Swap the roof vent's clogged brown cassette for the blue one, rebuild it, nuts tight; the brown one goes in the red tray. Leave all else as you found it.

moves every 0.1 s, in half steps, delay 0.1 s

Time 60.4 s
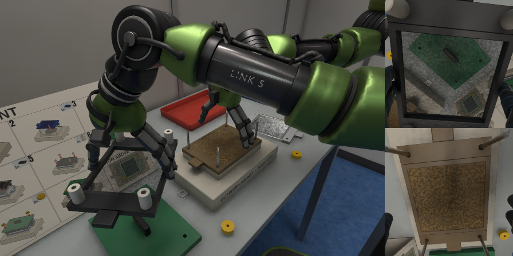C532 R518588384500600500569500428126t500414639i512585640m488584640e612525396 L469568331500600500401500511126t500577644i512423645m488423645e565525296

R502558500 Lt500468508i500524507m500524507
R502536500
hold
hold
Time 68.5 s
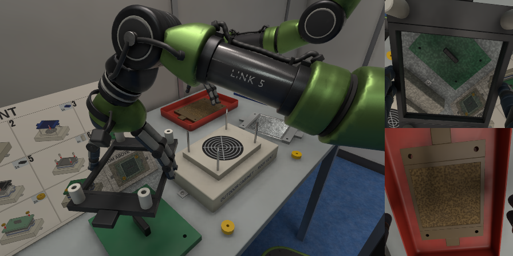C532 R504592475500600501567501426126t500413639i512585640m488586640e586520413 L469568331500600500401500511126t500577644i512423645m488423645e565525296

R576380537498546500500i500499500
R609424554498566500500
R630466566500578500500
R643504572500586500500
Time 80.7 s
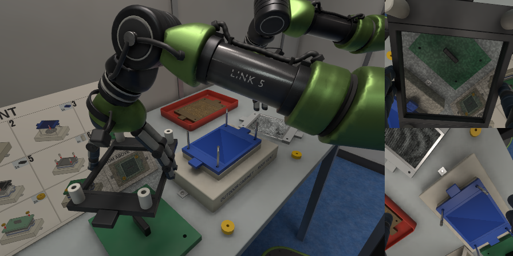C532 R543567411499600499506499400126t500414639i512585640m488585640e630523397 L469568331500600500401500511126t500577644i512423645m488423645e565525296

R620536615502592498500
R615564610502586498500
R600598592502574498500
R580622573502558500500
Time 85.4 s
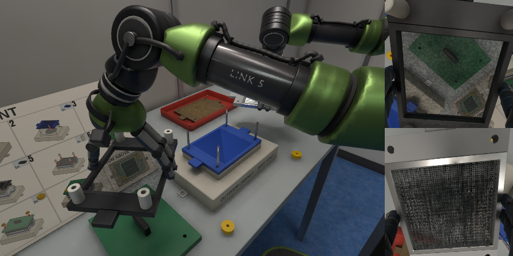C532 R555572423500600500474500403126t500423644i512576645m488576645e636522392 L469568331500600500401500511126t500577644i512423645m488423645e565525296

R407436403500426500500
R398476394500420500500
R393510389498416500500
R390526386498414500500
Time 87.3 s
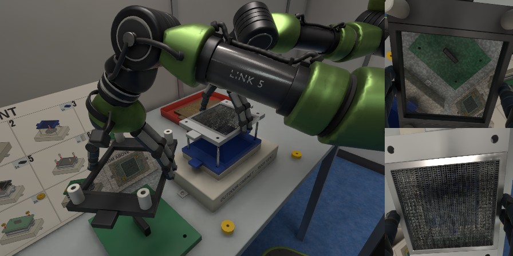C532 R518572384500600500569500428126t500423644i512576645m488576645e612525396 L469568331500600500401500511126t500577644i512423645m488423645e565525296

hold
hold
R502510500502500500500
R502520500
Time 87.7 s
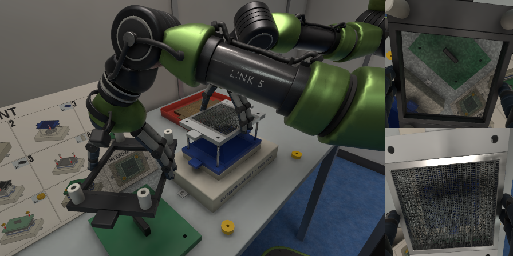C532 R518573384500600501569501428126t500423644i512576645m488576645e612525396 L469568331500600500401500511126t500577644i512423645m488423645e565525296

R502524498
R502522498
R504518499
R502516500
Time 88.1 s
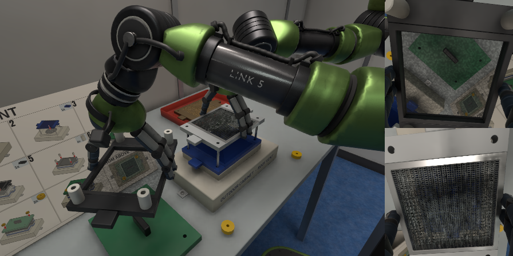C532 R518576384500600501569501428126t500423644i512576645m488576645e612525396 L469568331500600500401500511126t500577644i512423645m488423645e565525296

hold
R502506500
hold
hold
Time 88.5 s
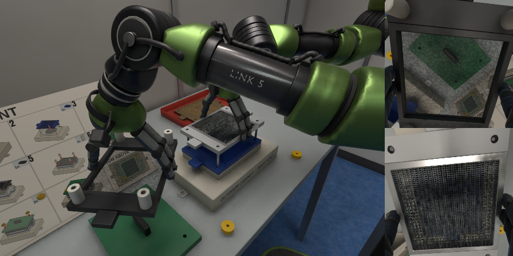C532 R518578384500600501569501428126t500423644i512576645m488576645e612525396 L469568331500600500401500511126t500577644i512423645m488423645e565525296

hold
R502512500
R502526500
R502538500
R502542500
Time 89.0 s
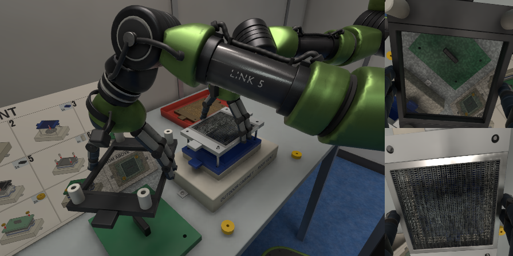C532 R518581384500600501569501428126t500423644i512576645m488576645e612525396 L469568331500600500401500511126t500577644i512423645m488423645e565525296

R502542500
R502542500
R502538500
R502532500
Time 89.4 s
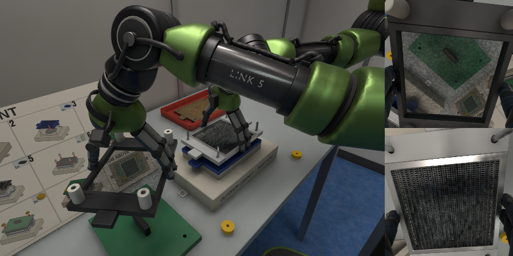C532 R518587384500600501569501428126t500423644i512576645m488576645e612525396 L469568331500600500401500511126t500577644i512423645m488423645e565525296

R502522500
hold
hold
hold
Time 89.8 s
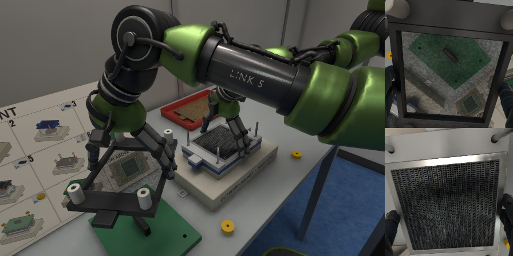C532 R518592384500600501569501428126t500423644i512576645m488576645e612525396 L469568331500600500401500511126t500577644i512423645m488423645e565525296

Rt500518506i500486505m500484505
Rt500506502i500496502m500495502 L502498500500498500500
Rt500499500i500501500m500501500
R502498500t500498499i500502499m500502499 L502498500500500500500
R504478499t500497498i500502498m500503498
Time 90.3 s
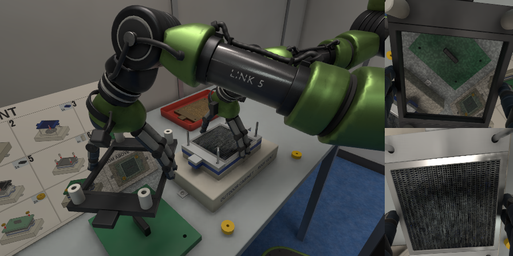C532 R518592384500600501569501428126t500421643i512579644m488578644e612525396 L469568331500600500401500511126t500577644i512423645m488423645e565525296

R504452499t500496497i500503497m500503497 L505498503500502500500
R504428499t500495496i500505496m500505497 L517496515500506500500
R504414501t500496497i500505497 L532496531500512500500
R507404507 L552498554500520500500
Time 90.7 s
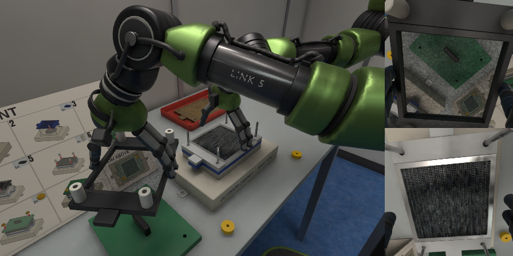C532 R518584384500600501569501428126t500417640i512582641m488582642e612525396 L470568332500600500401500513126t500577644i512423645m488423645e565525296

R517398515t500498499m500502499 L570500573500526500500
R546402541t500499500 L583502589502532500500
R575414568 L592502595502536500500
R602444594 L595504601502538500500
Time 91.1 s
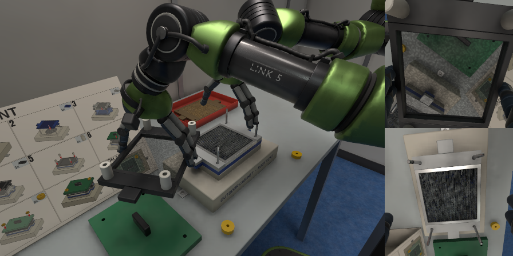C532 R523567389500600501569501428126t500415639i512584640m488584641e618525398 L482568346500600500404500530126t500577644i512423645m488423645e570525292

R619472609500500498500 L597504601500538500500
R626496616 L598508602502538500500
R629506617 L595508601502538500500
R624510614 L595510601502538498500
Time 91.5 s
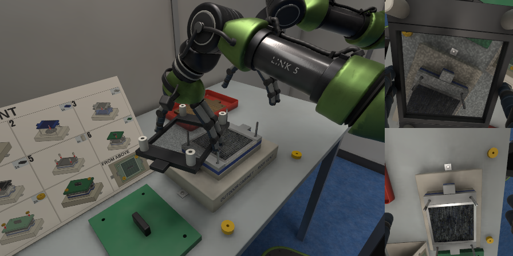C532 R540564405500600500569500428126t500415639i512584640m488584640e634522398 L496569360500600500412500547126t500577644i512423645m488423645e570525290

R617510607 L593510599502538498500
R597508586 L588510594502536498500
R574504564 L580510583502532500500
R545502537 L565508566502526500500
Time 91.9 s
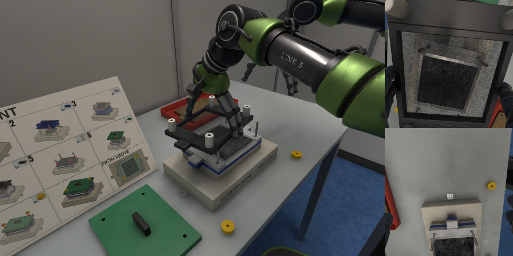C532 R558565422500600500569500428126t500415639i512584640m488584640e651516385 L510571376500600500423500564126t500577644i512423645m488423645e567525290

R522502518500502500500 L548504550502518500500
R507500507 L528502530502512498500
hold
hold
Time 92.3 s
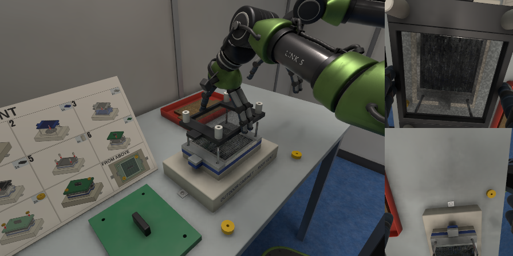C532 R561566426500600500569500427126t500415639i512584640m488584640e652514378 L518572384500600500430500572126t500577644i512423645m488423645e565525293

L502498500500500500500
hold
hold
hold
L500510500
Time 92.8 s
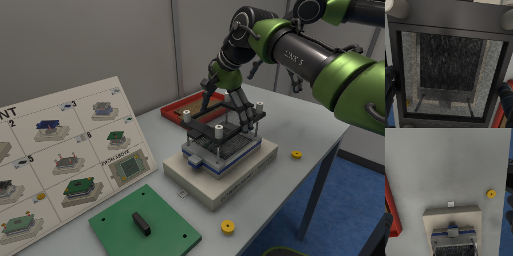C532 R561566426500600500569500427126t500415639i512584640m488584640e652514378 L518572384501600500431500572126t500577644i512423645m488423645e564525293

L500520500
L500526500
L502524498
L502520498
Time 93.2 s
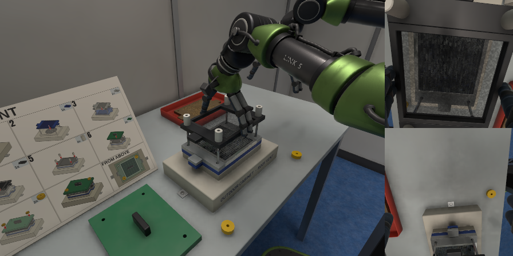C532 R561566426500600500569500427126t500415639i512584640m488584640e652514378 L518576385501600500431500572126t500577644i512423645m488423645e565525293

L502516498
L502516498
L500506500
hold
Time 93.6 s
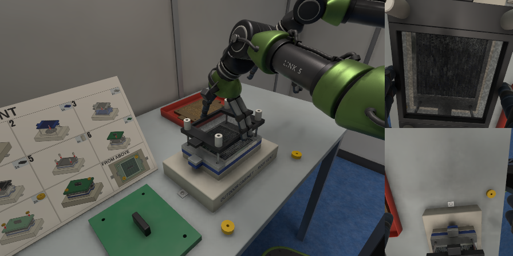C532 R561566426500600500569500427126t500415639i512584640m488584640e652514378 L518578385501600500431500572126t500577644i512423645m488423645e565525293

hold
hold
hold
hold
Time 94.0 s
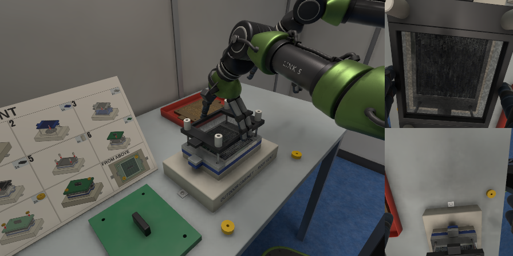C532 R561566426500600500569500427126t500415639i512584640m488584640e652514378 L518578385501600500431500572126t500577644i512423645m488423645e565525293

hold
L500498498
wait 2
L500510498
L500522500
L500532500
L500534500
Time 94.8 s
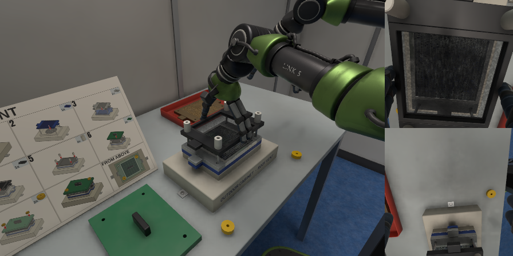C532 R561566426500600500569500427126t500415639i512584640m488584640e652514378 L518581384501600500431500572126t500577644i512423645m488423645e565525293

L500534500
L500534500
L500530500
L500524500
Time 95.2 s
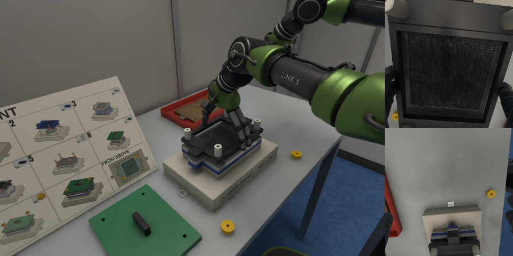C532 R561566426500600500569500427126t500415639i512584640m488584640e652514378 L518587385501600500431500572126t500577644i512423645m488423645e565525293

L500514500
hold
L500502500
hold
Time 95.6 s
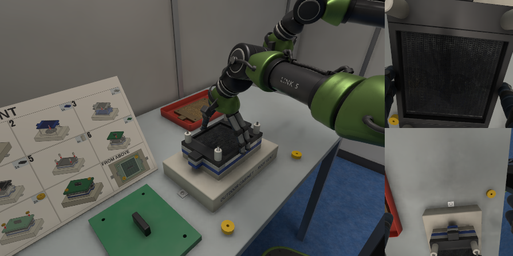C532 R562566426500600500569500427126t500415639i512584640m488584640e652514378 L518589385500600500431500572126t500577644i512423645m488423645e564525293

hold
Lt500478507i500519506m500518506
Lt500493503i500506503m500506503
Lt500501500i500499500m500499500
L500496500t500502500i500498499m500498499
L502476498500500500500t500503499i500498498m500498498
L502452498t500503498i500497497m500497497
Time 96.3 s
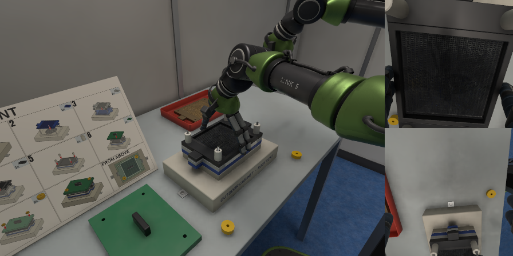C532 R561566426500600500569500427126t500415639i512584640m488584640e652514378 L518589385500600500431500572126t500579643i512420644m488420644e564525293

L502428498t500508495i500493495m500493495
L499416496500498500500t500506496i500496497m500495497
L492408487500490500500i500498499m500498499
L477412472500478500500t500500499
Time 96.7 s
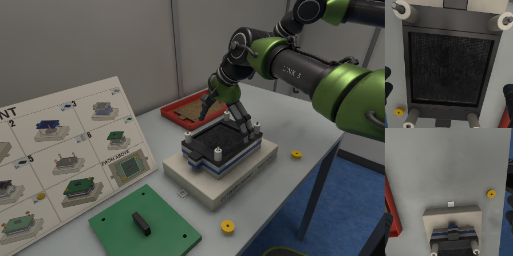C532 R561566426500600500569500427126t500415639i512584640m488584640e652514378 L517578384500600501430500572126t500586639i512416640m488415640e565525293

L452434446500458498500
L429462419501436496500
L411484402501422496500
L404494393501416496500
